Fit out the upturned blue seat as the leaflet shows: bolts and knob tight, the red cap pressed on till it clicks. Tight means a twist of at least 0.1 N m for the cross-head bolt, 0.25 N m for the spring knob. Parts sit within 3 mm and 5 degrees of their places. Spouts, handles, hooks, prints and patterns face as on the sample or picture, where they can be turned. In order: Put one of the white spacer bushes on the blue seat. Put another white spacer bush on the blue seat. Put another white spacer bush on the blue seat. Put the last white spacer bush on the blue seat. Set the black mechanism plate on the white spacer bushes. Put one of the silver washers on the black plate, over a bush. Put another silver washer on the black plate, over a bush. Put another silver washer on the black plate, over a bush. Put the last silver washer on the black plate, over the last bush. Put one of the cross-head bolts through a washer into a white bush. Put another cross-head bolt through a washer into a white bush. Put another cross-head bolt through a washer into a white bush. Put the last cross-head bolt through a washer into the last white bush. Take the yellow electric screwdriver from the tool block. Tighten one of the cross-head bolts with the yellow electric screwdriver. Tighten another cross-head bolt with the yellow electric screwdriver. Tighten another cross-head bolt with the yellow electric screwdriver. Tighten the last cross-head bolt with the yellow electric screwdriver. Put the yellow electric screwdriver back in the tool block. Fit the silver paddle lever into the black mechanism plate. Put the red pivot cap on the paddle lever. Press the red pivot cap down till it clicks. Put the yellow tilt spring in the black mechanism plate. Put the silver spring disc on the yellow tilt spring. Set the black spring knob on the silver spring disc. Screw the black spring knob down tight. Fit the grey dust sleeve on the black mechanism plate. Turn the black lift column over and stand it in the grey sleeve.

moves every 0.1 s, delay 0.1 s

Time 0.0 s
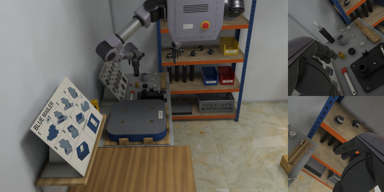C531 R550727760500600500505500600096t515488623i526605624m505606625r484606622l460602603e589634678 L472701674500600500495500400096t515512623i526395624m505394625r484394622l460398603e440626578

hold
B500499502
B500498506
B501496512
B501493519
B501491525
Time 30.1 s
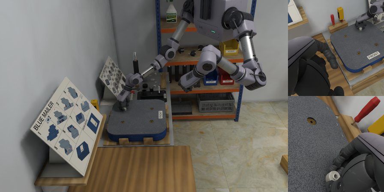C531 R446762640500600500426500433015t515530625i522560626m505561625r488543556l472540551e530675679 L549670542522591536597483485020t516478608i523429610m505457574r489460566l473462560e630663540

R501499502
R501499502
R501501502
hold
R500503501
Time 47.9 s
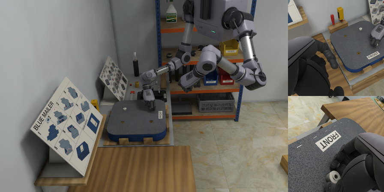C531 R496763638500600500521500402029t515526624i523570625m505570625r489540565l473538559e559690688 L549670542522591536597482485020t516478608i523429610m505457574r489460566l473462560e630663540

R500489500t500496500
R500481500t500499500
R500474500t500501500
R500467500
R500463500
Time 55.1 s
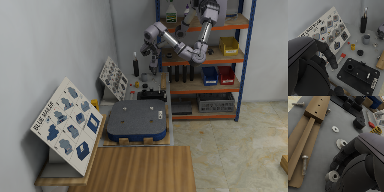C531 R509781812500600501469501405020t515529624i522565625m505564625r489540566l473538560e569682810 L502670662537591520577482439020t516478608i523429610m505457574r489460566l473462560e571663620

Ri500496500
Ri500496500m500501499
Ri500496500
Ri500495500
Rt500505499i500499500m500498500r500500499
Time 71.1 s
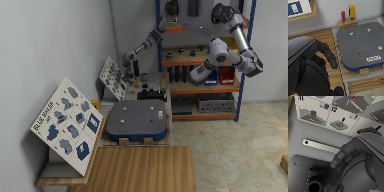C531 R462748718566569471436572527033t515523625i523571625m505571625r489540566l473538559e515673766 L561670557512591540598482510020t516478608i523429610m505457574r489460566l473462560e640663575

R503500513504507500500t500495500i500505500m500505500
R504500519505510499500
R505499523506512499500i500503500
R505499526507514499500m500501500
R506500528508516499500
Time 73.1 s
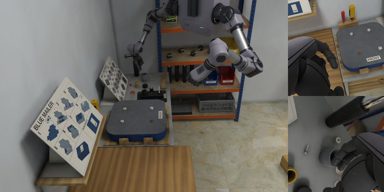C531 R473748771527590466505534594042t515518625i523575625m505575625r489540566l473538559e512638793 L561670557512591540598482510020t516478608i523429610m505457574r489460566l473462560e640663575

R507500528510514503500
R507504529510514503500
R506508528510514503500
R506515528511514504500
R506521528511513505500
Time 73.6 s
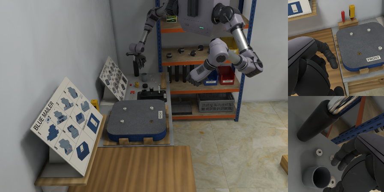C531 R477749787514596477529518594042t515518625i523575625m505576625r489540566l473538559e514637794 L561670557512591540598482510020t516478608i523429610m505457574r489460566l473462560e640663575

R508527527511513505500
R507528525510512505500
R505526521509510505500
R504521517508508504500
R503515512506506503500
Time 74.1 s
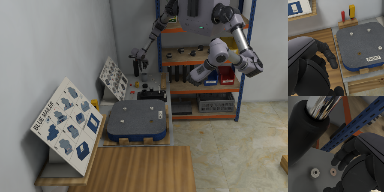C531 R480762801503600494549504587042t515518625i523575625m505575625r489540566l473538559e526657787 L561670557512591540598482510020t516478608i523429610m505457574r489460566l473462560e640663575

R502510508504504502500
R500505504
R500502501
hold
hold
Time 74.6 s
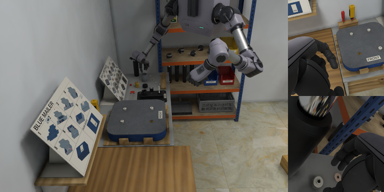C531 R481767805500600500555500584042t515518625i523575625m505575625r489540566l473538559e527664782 L561670557512591540598482510020t516478608i523429610m505457574r489460566l473462560e640663575

R499506501t500504500i500497500m500496500
R497512502500500501500t500505499i500498500m500498500
R497518502t500502500i500499500
R497522503501499501500t500501500m500499500
R498523502t500505499i500498499m500497499r500500499l500500499
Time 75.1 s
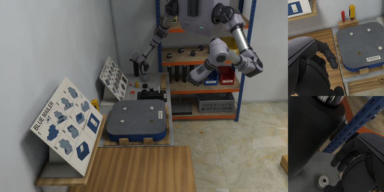C531 R480773807500600500555501584037t515522624i523573625m505573625r489540566l473538559e527668777 L561670557512591540598482510020t516478608i523429610m505457574r489460566l473462560e640663575

R499520500t500501500i500499500m500499500r500499500l500500501
R500513500t500499500i500499500r500500501
R500507500r500500501l500500501
hold
R500501500
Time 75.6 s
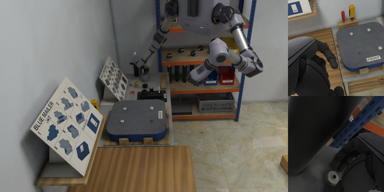C531 R479781807499600500554500584035t515522624i523572625m505572625r489540567l473538560e523676766 L561670557512591540598482510020t516478608i523429610m505457574r489460566l473462560e640663575

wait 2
Rt500502500i500499500m500498500
Rt500505500i500496500m500495500
Rm500495500
Rt500504500i500496500m500495500
Rt500504500i500496500m500495500
Rt500504500i500496500m500495500
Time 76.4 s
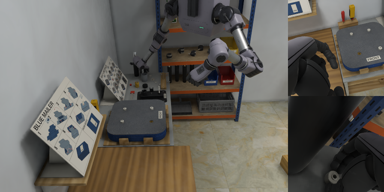C531 R479781807499600500554500584026t515526624i522568625m505567625r489540567l473538560e523676765 L561670557512591540598482510020t516478608i523429610m505457574r489460566l473462560e640663575

Rt500504500i500496500m500495500
Rt500504500i500496500m500495500
Rt500499500i500496500m500500499
Rt500501499i500501500m500499499
Rt500507498i500499499m500497498r500500499l500500499
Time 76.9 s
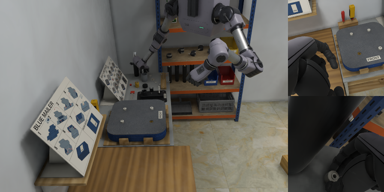C531 R479781807499600500554500584018t515529625i522563625m505562626r489540567l473538560e523676765 L561670557512591540598482510020t516478608i523429610m505457574r489460566l473462560e640663575

Rt501512497i500497499m500495499r500500497l500500497
Rt501509498
Rr500500497l500500497
Rm500495498r500500497l500500498
Rr500500497l500500498
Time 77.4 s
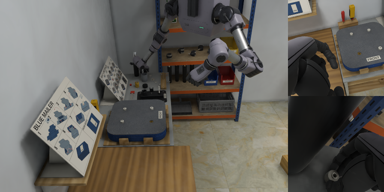C531 R479781807499600500554500584017t515531624i522564625m505561626r489540563l473538557e523676765 L561670557512591540598482510020t516478608i523429610m505457574r489460566l473462560e640663575

Rt500508498r500500497l500500498
hold
Rr500501497l500501498
hold
R500499500
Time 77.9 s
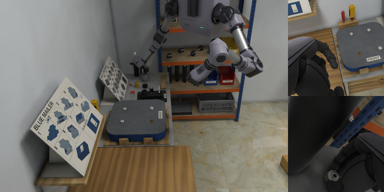C531 R479781807499600500554500584017t515531624i522563625m505561625r488541559l473538554e523676765 L561670557512591540598482510020t516478608i523429610m505457574r489460566l473462560e640663575

R499494500i500496499r500501498l500501498
R499488500
R500480500r500501499
R500474497r500501499l500501499
R498466491500498500500t501509498i500495499m500495498
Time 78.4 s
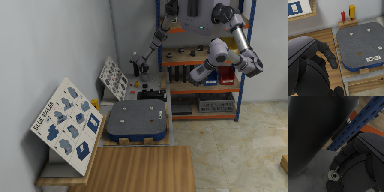C531 R479776806499600501554500584017t515531624i522563625m505561625r488542556l472539551e526672772 L561670557512591540598483510020t516478608i523429610m505457574r489460566l473462560e640663575

R496462484500497500500t501510497m500494498
R496459480499496499500t501511497i500495498
R496460478499496499500
R495465473499495499500
R494473466500494499500
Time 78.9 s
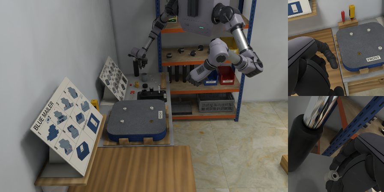C531 R477754797499600501548500587016t515531624i522563625m505561625r488543556l472540551e525653789 L561671557512591541598483510020t516478608i523429610m505457574r489460566l473462560e640663575

R493484462500493499500
R493494463499493500500
R494500469499494500500
R495501477500496500500
R497500487
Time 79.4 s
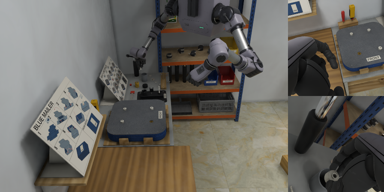C531 R473748780500600500538500592016t515531624i522563625m505561625r488543556l472540551e524654789 L561670557512591540598482510020t516478608i523429610m505457574r489460566l473462560e640663575

R499500496500499500500
hold
hold
B500501500
B502507504
B504518511
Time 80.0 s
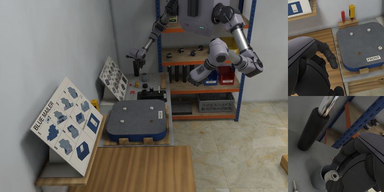C531 R473748777500600500537500593016t515531624i522563625m505561625r488543556l472540551e525658786 L561670557512591540598483510020t516478608i523429610m505457574r489460566l473462560e640663575

B507531518
B510542524
B512552530
B512558534
B512562536
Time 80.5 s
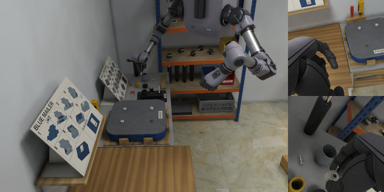C531 R475748753499600500530500595016t515531624i522563625m505561625r488543556l472540551e527657766 L579671539509591541597483517020t516478608i523429610m505457574r489460566l473462560e657663563

B513563537
B513561536
B512557533
B510550529
B508538522
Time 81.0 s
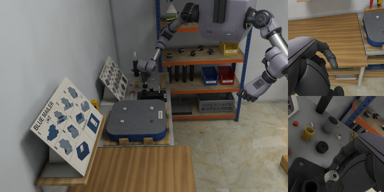C531 R485748709499600500517500599016t515531624i522563625m505561625r488543556l472540551e535657728 L617670510503591542594483530020t516478608i523429610m505457574r489460566l473462560e690663545

B506527516
B503514509
hold
hold
hold
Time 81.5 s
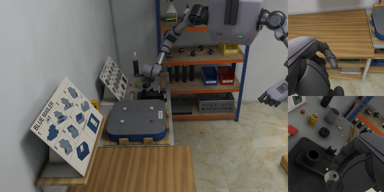C531 R491749692499600500512500599016t515531624i522563625m505561625r488543556l472540551e539658714 L633670501501591542592483535020t516478608i523429610m505457574r489460566l473462560e704663539

hold
hold
hold
R501500489500498500500
R502500476500496500500
